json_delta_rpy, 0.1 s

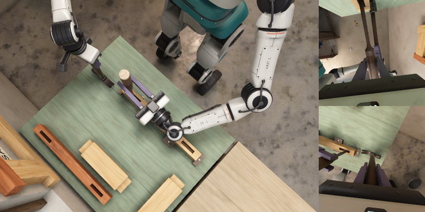R 515 -113 205, -9 -1 -100, 22 -98 -1, 33. L 484 28 218, -3 -99 13, 100 -2 1, 34. Base. Camera 612 318 1144, -15 -14 -98, -69 72 0

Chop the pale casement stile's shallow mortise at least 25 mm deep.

{"right": {"grip": 0.42}, "left": {"grip": 0.19}}
